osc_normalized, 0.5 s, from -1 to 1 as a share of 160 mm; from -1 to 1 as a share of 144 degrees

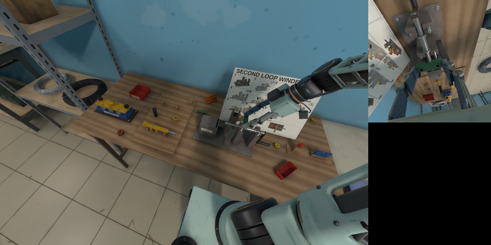R 433 22 177, 0 47 -88, -100 -1 0, 63. Base. Camera -10 160 642, 56 21 -80, 34 -94 0

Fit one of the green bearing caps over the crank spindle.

[-0.001, 0.000, -0.039, -0.003, -0.001, 0.000, 0.22, 0.000, 0.000, 0.000]
